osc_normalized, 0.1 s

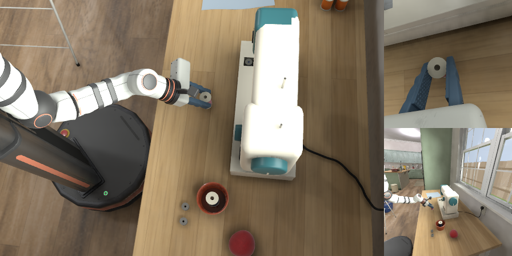R 412 -348 45, 54 -46 -71, -64 -77 0, 31. Camera 220 -708 1000, 11 32 -94, 78 -61 -12

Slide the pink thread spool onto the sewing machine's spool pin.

[0.001, -0.011, 0.111, 0.002, -0.001, -0.020, 1.00]
